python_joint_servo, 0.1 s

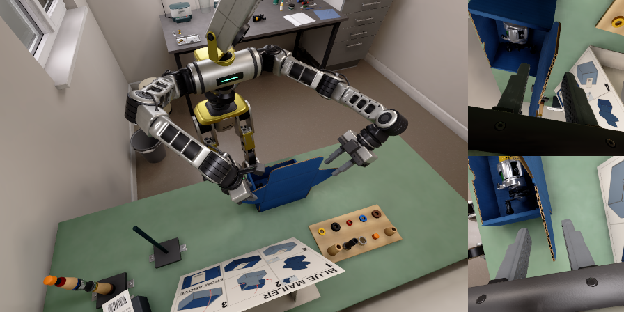R joints 118 26 -124 65 -35 69 -61, 565 -121 213, 4 45 -89, 100 -10 0, 37. L joints 88 24 -60 40 102 -100 -75, 593 171 210, -6 -59 -81, 100 -10 0, 38. Torso joints 409. Base. Camera 833 -267 828, -55 20 -81, 39 92 -3
right.servo_j([2.065, 0.459, -2.173, 1.136, -0.606, 1.206, -1.063])
right.gripper.move(0.037)
left.servo_j([1.538, 0.427, -1.047, 0.697, 1.784, -1.750, -1.312])
left.gripper.move(0.038)
torso.move(0.409)
base.move(0.000, 0.000, 0.000)

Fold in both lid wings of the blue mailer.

right.servo_j([2.037, 0.450, -2.173, 1.153, -0.619, 1.157, -1.053])
left.servo_j([1.501, 0.428, -1.044, 0.742, 1.776, -1.712, -1.288])
